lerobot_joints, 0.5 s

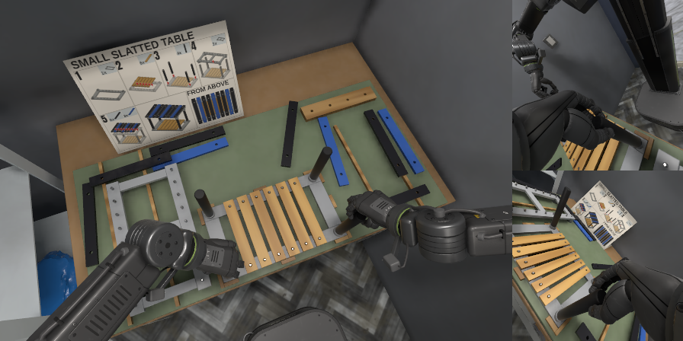R joints 96 62 -117 133 39 -56 74, 441 -177 199, 0 0 -100, 97 26 0, 16, tips 6 22 104, 21 48 105, 6 54 105, -8 35 47, -18 35 43. L joints 91 47 -108 98 127 -62 -84, 445 137 199, 1 -1 -100, 49 87 0, 14, tips 21 -25 104, 21 -54 105, 3 -49 104, -9 -35 47, -18 -35 43. Torso joints 850. Base. Camera 380 102 847, 35 -15 -92, -35 -94 2
{"right_j1.pos": 95.6, "right_j2.pos": 62.0, "right_j3.pos": -117.2, "right_j4.pos": 132.9, "right_j5.pos": 38.8, "right_j6.pos": -56.1, "right_j7.pos": 74.5, "right_grip.pos": 20, "right_thumb_x.pos": 6.2, "right_thumb_y.pos": 22.5, "right_thumb_z.pos": 103.8, "right_index_x.pos": 20.5, "right_index_y.pos": 48.2, "right_index_z.pos": 104.6, "right_middle_x.pos": 5.6, "right_middle_y.pos": 53.5, "right_middle_z.pos": 105.0, "right_ring_x.pos": -8.3, "right_ring_y.pos": 35.0, "right_ring_z.pos": 47.3, "right_little_x.pos": -18.3, "right_little_y.pos": 34.9, "right_little_z.pos": 43.1, "left_j1.pos": 91.2, "left_j2.pos": 46.7, "left_j3.pos": -108.3, "left_j4.pos": 97.8, "left_j5.pos": 127.1, "left_j6.pos": -62.4, "left_j7.pos": -83.6, "left_grip.pos": 18, "left_thumb_x.pos": 21.3, "left_thumb_y.pos": -24.8, "left_thumb_z.pos": 104.2, "left_index_x.pos": 21.0, "left_index_y.pos": -54.1, "left_index_z.pos": 105.1, "left_middle_x.pos": 3.1, "left_middle_y.pos": -49.5, "left_middle_z.pos": 103.9, "left_ring_x.pos": -8.7, "left_ring_y.pos": -35.4, "left_ring_z.pos": 46.9, "left_little_x.pos": -18.3, "left_little_y.pos": -34.5, "left_little_z.pos": 42.6, "t1.pos": 849.8, "forward.pos": 0.0, "left.pos": 0.0, "turn_left.pos": 0.0}

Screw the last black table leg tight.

{"right_j1.pos": 92.1, "right_j2.pos": 54.9, "right_j3.pos": -113.5, "right_j4.pos": 134.0, "right_j5.pos": 36.6, "right_j6.pos": -76.9, "right_j7.pos": 99.6, "right_grip.pos": 0, "right_thumb_x.pos": 21.3, "right_thumb_y.pos": 52.4, "right_thumb_z.pos": 90.7, "right_index_x.pos": 18.0, "right_index_y.pos": 36.5, "right_index_z.pos": 99.3, "right_middle_x.pos": 4.6, "right_middle_y.pos": 37.5, "right_middle_z.pos": 98.0, "right_ring_x.pos": -9.1, "right_ring_y.pos": 35.7, "right_ring_z.pos": 46.5, "right_little_x.pos": -18.2, "right_little_y.pos": 35.6, "right_little_z.pos": 42.4, "left_j1.pos": 90.9, "left_j2.pos": 41.6, "left_j3.pos": -108.0, "left_j4.pos": 93.0, "left_j5.pos": 128.2, "left_j6.pos": -72.5, "left_j7.pos": -96.4, "left_grip.pos": 1, "left_thumb_x.pos": 7.3, "left_thumb_y.pos": -53.8, "left_thumb_z.pos": 91.2, "left_index_x.pos": 18.2, "left_index_y.pos": -38.6, "left_index_z.pos": 99.3, "left_middle_x.pos": 5.0, "left_middle_y.pos": -41.5, "left_middle_z.pos": 99.9, "left_ring_x.pos": -9.0, "left_ring_y.pos": -35.7, "left_ring_z.pos": 46.5, "left_little_x.pos": -18.1, "left_little_y.pos": -34.7, "left_little_z.pos": 42.4, "t1.pos": 851.5, "forward.pos": 0.0, "left.pos": 0.0, "turn_left.pos": 0.0}
